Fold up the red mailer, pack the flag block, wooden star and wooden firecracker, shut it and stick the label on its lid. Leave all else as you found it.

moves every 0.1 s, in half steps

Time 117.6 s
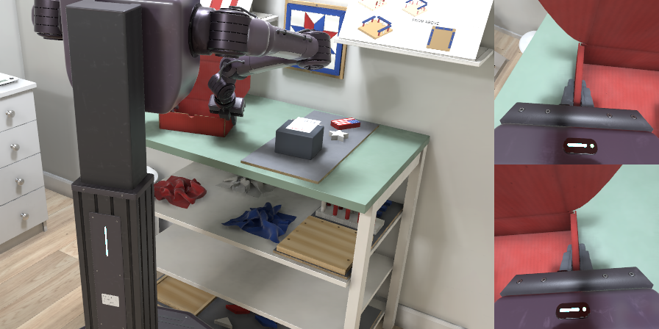C525 R491678717515577562597500477010e545594639 L437678729515578561597500477009e356590689

hold
hold
R500498498500500500523 L500498498500500500523
hold
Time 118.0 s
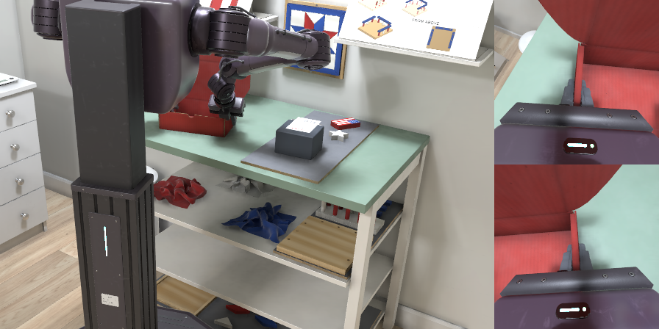C525 R491678717515578561597500477010e545594639 L437678729515578560597500476009e356590689

hold
hold
hold
hold
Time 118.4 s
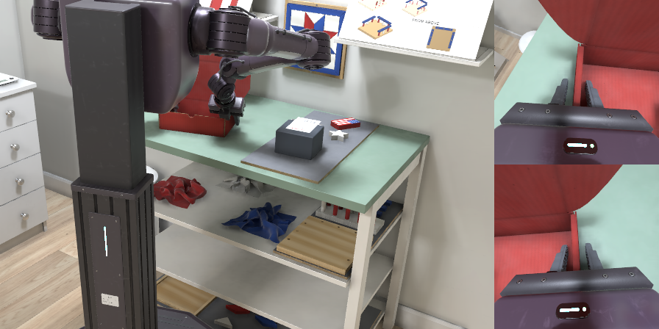C525 R490678717515577562597500477033e545594639 L437678729515578561597500477032e356590689

R500500498500500498500 L498500500502500502500
R501500494498500484500 L488498501506500515500
R503502490495502471500 L479498504511500527500
R501508492497500477500 L486504502509502523500
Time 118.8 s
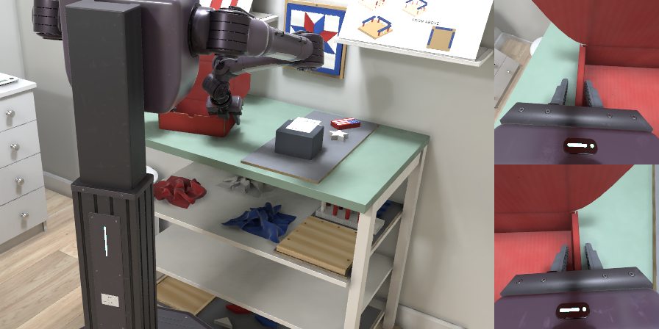C525 R491678716525576560596487477033e541596642 L435678729505576565596513477032e360591689

R499516494499500490500 L492514501
R497522496 L496520500
R497526496 L496526500
R497528496
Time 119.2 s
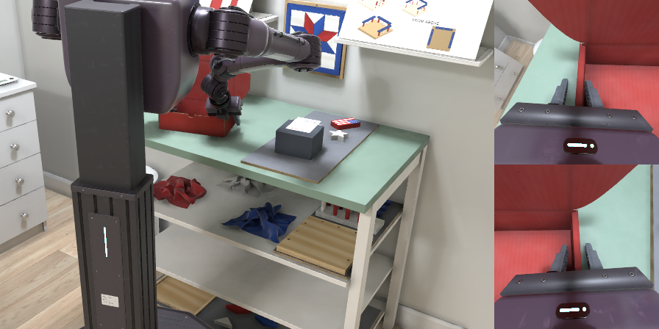C525 R491678716526577559596485477033e539598644 L435679729504576564596515476032e362592690

R498524496
R498506496 L496504502e504496502
R498486498e500494502 L496484502
R496482498 L496480502
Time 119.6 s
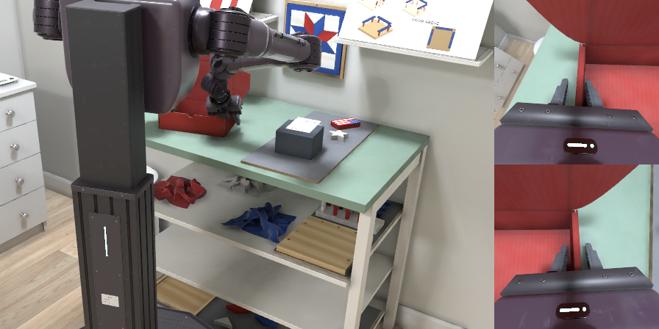C525 R491677716526577558596485477033e539598644 L434677730503577564596516476032e362591690

R496484498
R498492496
hold
hold
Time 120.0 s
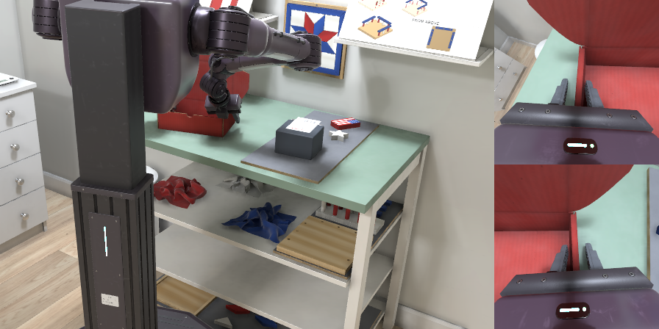C525 R491676716527576560596484477033e540597644 L434676729504576565596516476032e361590690

hold
hold
R500498500
hold
L500498498
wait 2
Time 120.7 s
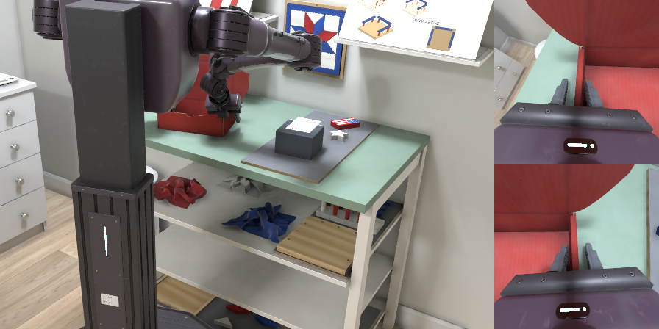C525 R491676716527576560596484477033e540597644 L434676730504576565596516476032e361590690

R494476499494500513500 L504476497489498491500
R490452499487502527500 L508452497476498483500
R492446499477502527500 L506446497467498486500
R494450499469502522500e494472515 L504450497463498493500
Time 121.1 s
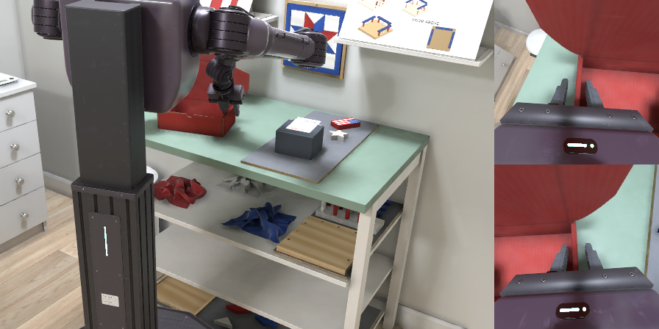C525 R490668716515584552597496477033e543594642 L436668729510584553597504476032e357587689

R496456502464502516500e480464532 L502456498462498501500
R498462500462500512500e473456537 L500462500463500506500
R498476498477500507500e479468526 L500478498475500505500
Re491486511
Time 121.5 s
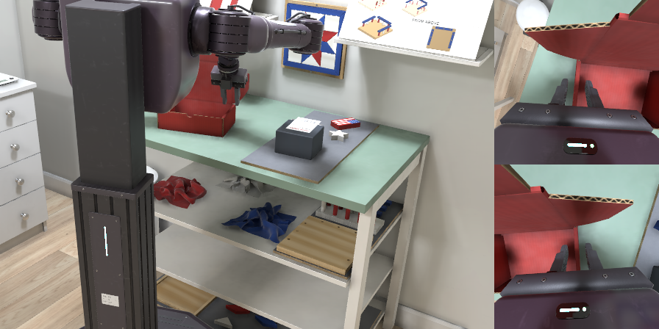C525 R490661717507595530597500477033e539586647 L436661730507595530597500476032e360582691

L500496496
R500498496500500500500
hold
hold
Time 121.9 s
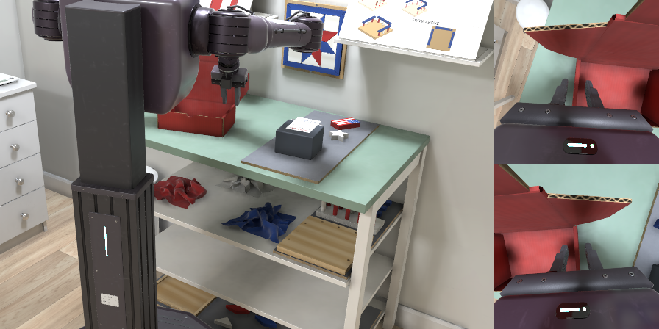C525 R490661716507595530597501476033e540585647 L436661729507595530597500476032e361582691

hold
L498500498
R498500496 L496498498
L496498498
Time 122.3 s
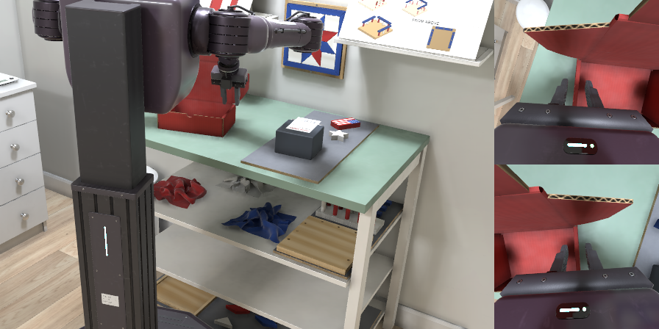C525 R490661716507595530597500476033e539586647 L436661729507595530597500476032e360582691

hold
hold
R525454493499486492540e510448497 L472468497e474474495
R554418488498468482540e524402487 L445440491502506498500e439458485
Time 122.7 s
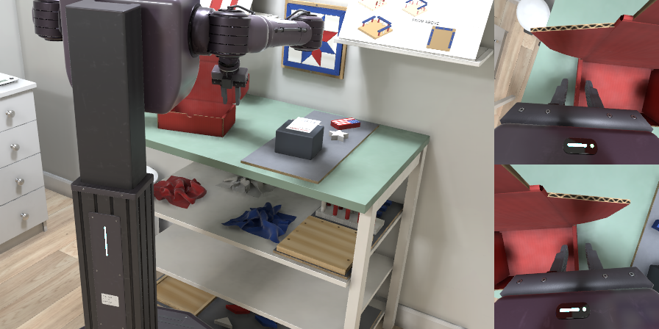C525 R492658716508595530598498481033e541581647 L433658730507595530597500476032e358580691

R587440482497448471540e530398469 L432442476505520493500
R612488477494434463540e535436456 L428464459505534489500
R623514484491430461540e536476454 L434488448508546485500
R623528497487428460539e526498467 L441506439510554483500
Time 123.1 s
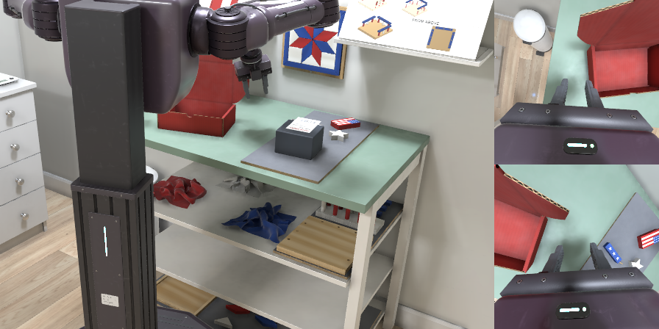C525 R514652712518593532593473527058e549566637 L418650722522592531588494453032e333577678

R620534522483428460500e512508485 L444512433510558481500
R612536542481430459500 L442510431513560479500
R602538557479430459500 L440512430513560479500
R597536564477430459500 L440512430512560481500
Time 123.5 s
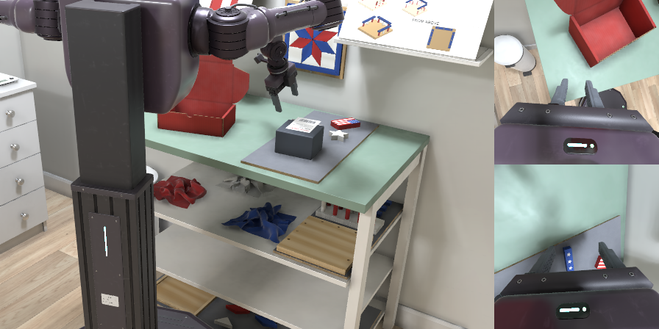C525 R540660721529591531554458573083e549568637 L405652707548585523558489419032e311578650

R604532557473432458500 L440512428512560481500
R610530541471434460500e469524537 L440510428512560481500
R617526512468434462500e490530513 L440510426510560481500
R621522482464434463500e509532495 L441510424510560481500
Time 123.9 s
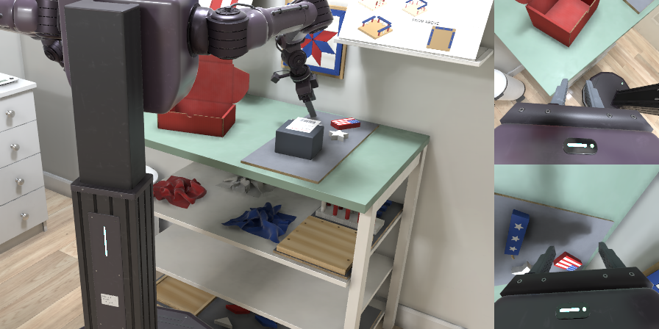C525 R564667729541587528497471596083e544572644 L391655691566575503514492401032e305574630

R620514460462436465500e520524480 L439510424512558481500
R609510451463442469500e523516475 L440510428510554481500
R565506465476466481500e510512487 L463506455505534489500
L488502486502512496500
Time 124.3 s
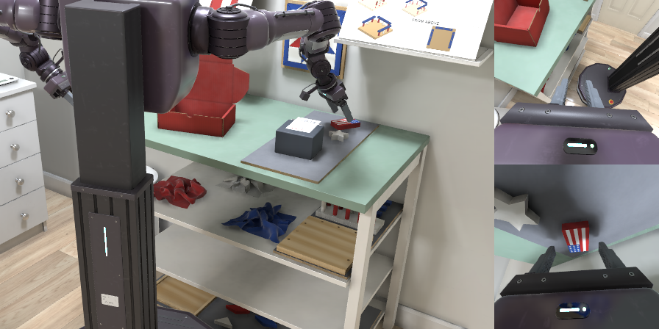C525 R586670721549584523457500590083e548575639 L380657678573567484478500402032e305572626

R498498502500498498500 L500502498500504500500
R498498500
hold
L500498498
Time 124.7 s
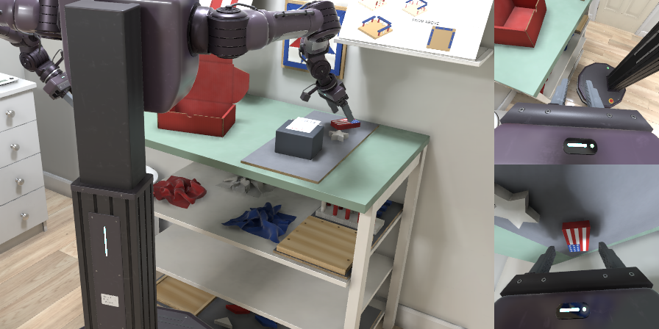C525 R586670721549584524456500590083e548575639 L380657678573566482476500403032e305572626

hold
hold
R500498498
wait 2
R511508507500498500500
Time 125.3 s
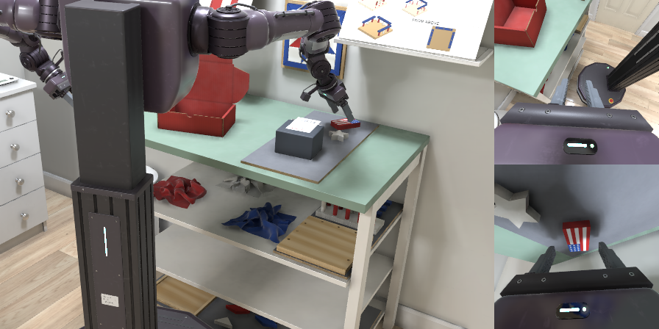C525 R586670721549584524456500590083e548575639 L380657678572567482476500403032e305573626

R522520517
R519534512e482544518
R509538505e484542514
R506526497
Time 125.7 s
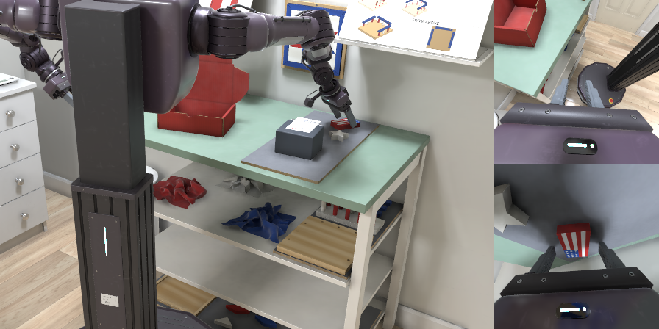C525 R590677724549584524455501589083e545582642 L380657678572567482476500403032e305573626

hold
hold
hold
R498498498500500500463
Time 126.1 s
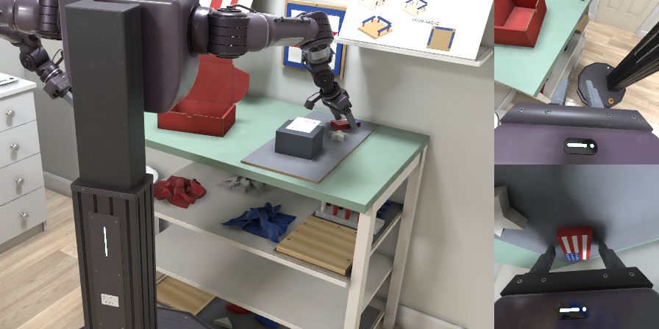C525 R590678724549584524455500589083e545583642 L380657678572567482476500403032e305573626

hold
L500498498
hold
hold
hold
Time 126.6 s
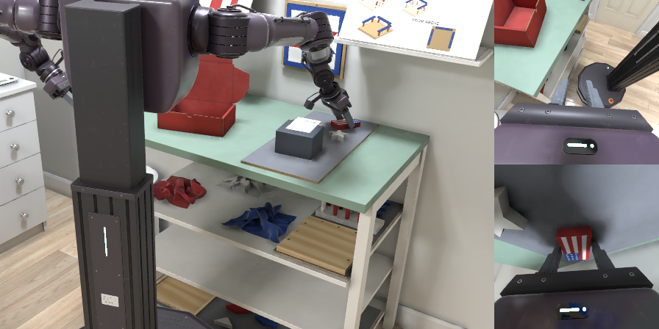C525 R590678724549584524455500589052e545583642 L380657678572567482476500403032e305573626

hold
hold
R494494497
R462476501500500500496
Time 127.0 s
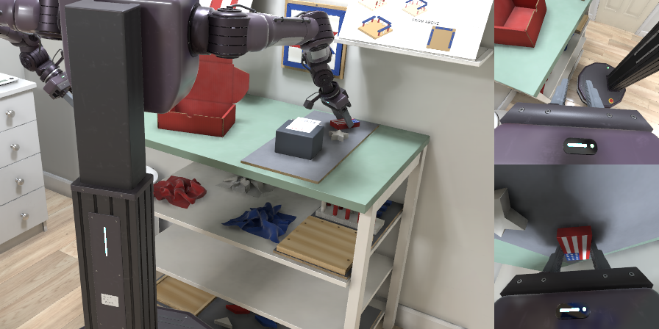C525 R588677724549584524455500590050e545582642 L380657678572567482476500403032e305573626

R423458505500498500500
R397462502500494500500
R385474498498488502500
R384480492496482503500
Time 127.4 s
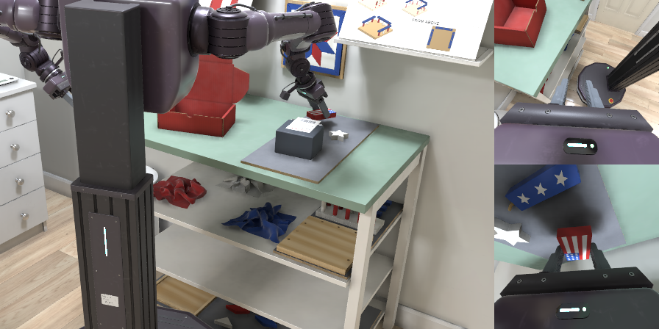C525 R565670725547584527449501586050e547577641 L380657678573567482476500403032e305573626

R387476484496476503500e500476498
R392468473498474504500e509474491
R398460462498476504500e509472489
R403452454496476503500
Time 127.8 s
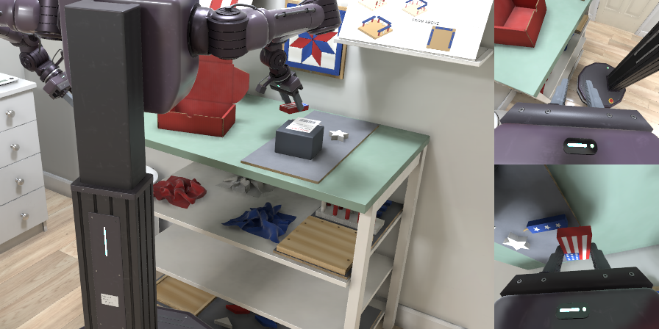C525 R541662719539586533434501575050e548571638 L380657678573567482476500403032e305573626

R405448450494474503500
R407448451493474505500
R405450450495476505500
R401458456496476503500
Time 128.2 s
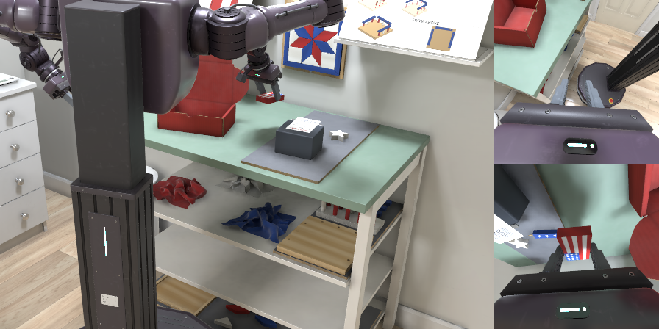C525 R520651709530588537420501561050e550565635 L380657678573567482476500403032e305573626

R393468465494476503500e470460529
R388484480493476505500e454462545
R384500496493476505500e445480554
R384512510493474505500
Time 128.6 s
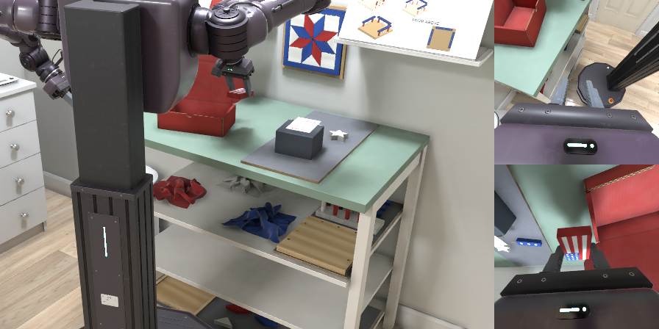C525 R494649706520590538410501544050e541559644 L380657678573567482476500403032e305573626

R387516521494474503500
R388518527493476505500
R390516531495478505500
R391510535498484504500
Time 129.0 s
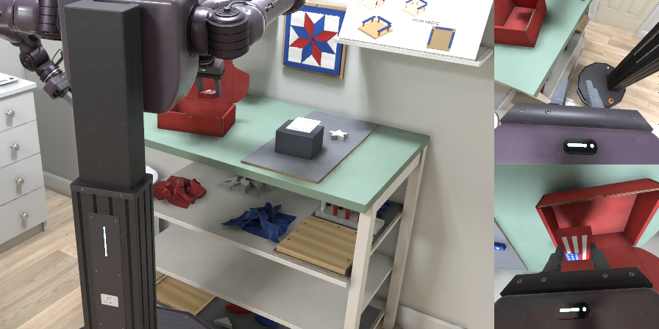C525 R469653713511593536404501528050e526562657 L380657678572567482476500403032e305573626

R393508536500492502500
R397516536e397516540
R410526531
R448518518
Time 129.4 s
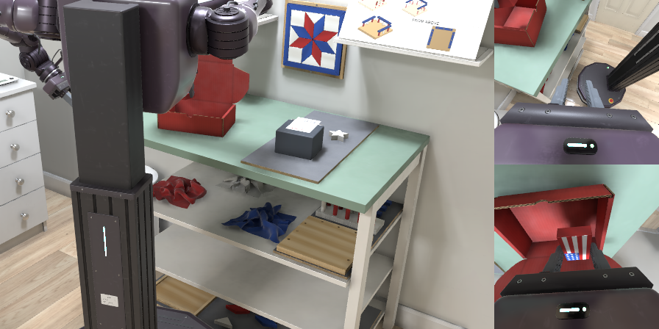C525 R448657721510593536403500526050e505565665 L379657678573566482476500403032e305573626

hold
hold
R506496497
hold
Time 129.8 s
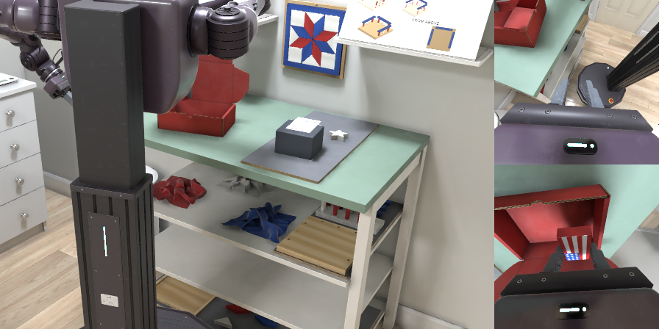C525 R448657721509593536403500526050e503566666 L380657678572567482476500403032e305573626

hold
R500498500
R502498500
hold
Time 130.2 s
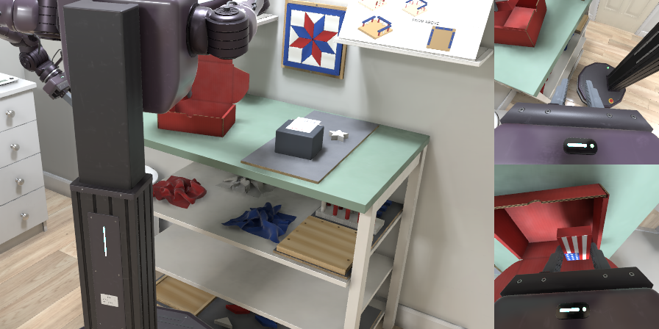C525 R447657722510593536403500526050e503566666 L380657678573566482476500403032e305573626

hold
hold
hold
R500530498
R498560500
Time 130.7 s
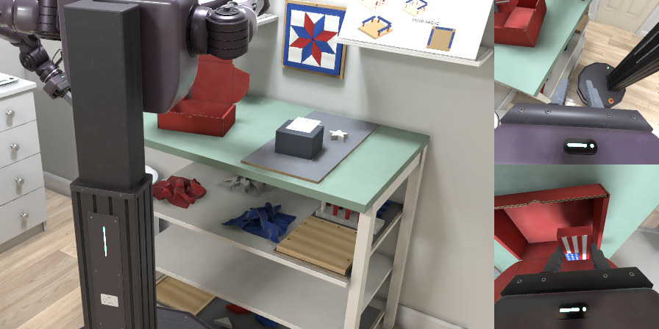C525 R448660722510593536403500526050e502568666 L380657678573567482476500403032e305573626

R498572498
R500568498500500500500
R502552496
R500532496
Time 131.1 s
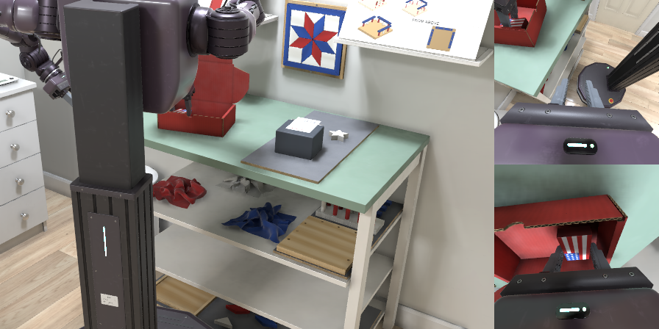C525 R447675722510593536403500526050e500576667 L380657678573567482476500403032e305573626

R500524496
R500524496
R502514498
hold
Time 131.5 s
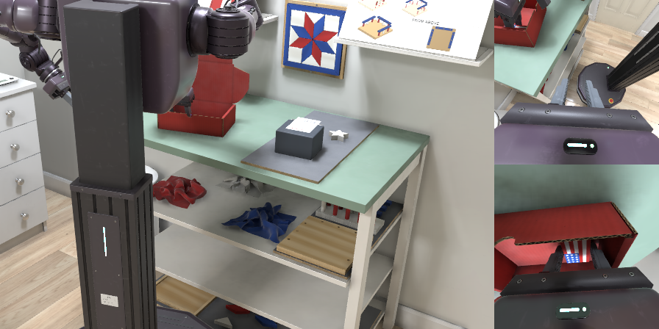C525 R447679722510593536403500526050e499579667 L380657678573567482476500403032e305573626

R504502498
hold
R502500498500500500510
R502500498500500500509
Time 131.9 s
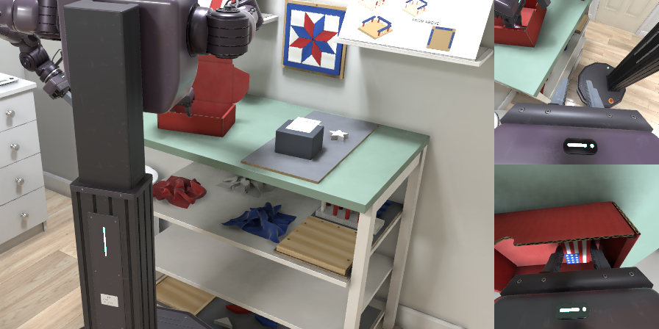C525 R447679722510593537403500526050e499579667 L380657678573567482476500403032e305573626

hold
hold
hold
hold
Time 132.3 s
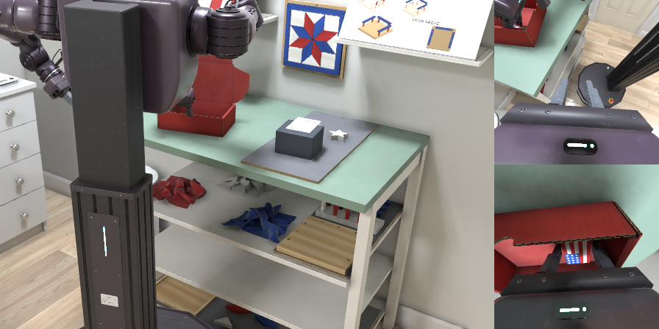C525 R447680722510593536403500526059e499579667 L380657678573567482476500403032e305573626

R500492496
R500468496
R502440498
R502428498e504458500
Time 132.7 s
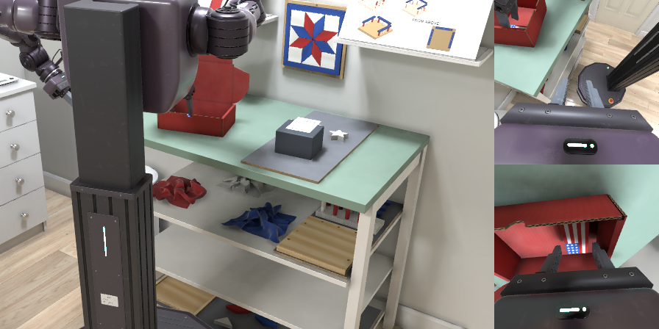C525 R447671722510593536403500526059e500576667 L380657678573567482476500403032e305573626

R500434498e502460498
R502460498
R502486498
hold
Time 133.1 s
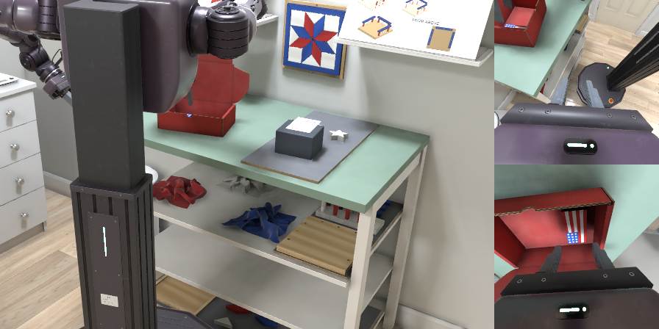C525 R447664722510593536403500526059e501570666 L380657678573567482476500403032e305573626

hold
hold
hold
R503500494
hold
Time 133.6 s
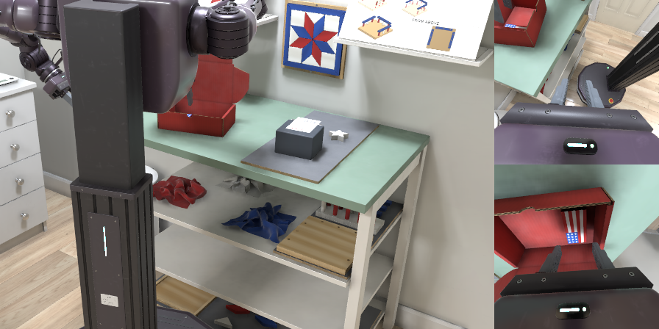C525 R447664722510593536403500526059e501570666 L380657678573567482476500403032e305573626

hold
R502498498
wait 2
R529458489500500500529
R559422479
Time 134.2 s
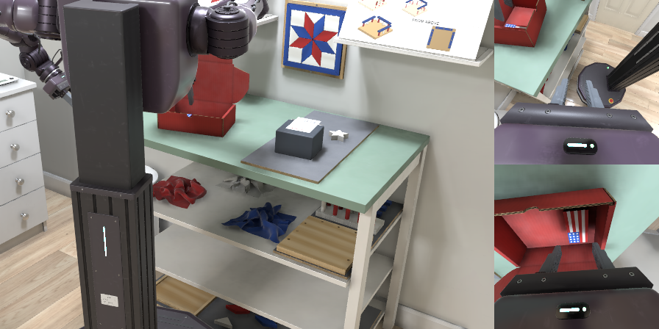C525 R450661721510593536403500526059e504568666 L379657678573566482476500403032e305573626

R588436470
R611470463
R619490462e603488450
R617500464e595490443
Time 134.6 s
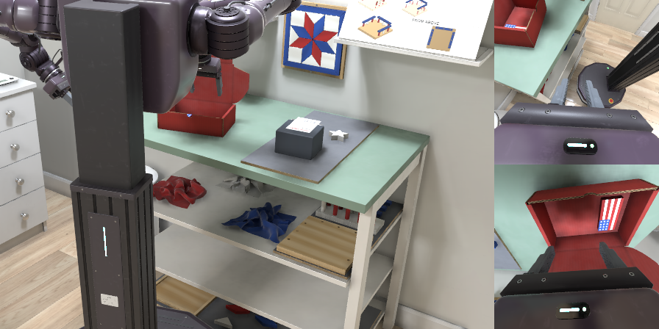C525 R472652714510593537403500526088e526562656 L380657678573567482476500403032e305573626

R619504464e592498435
R619502464500504500500e587500426
R619498462500516500500e573500426
R620494460498528500500e563502427
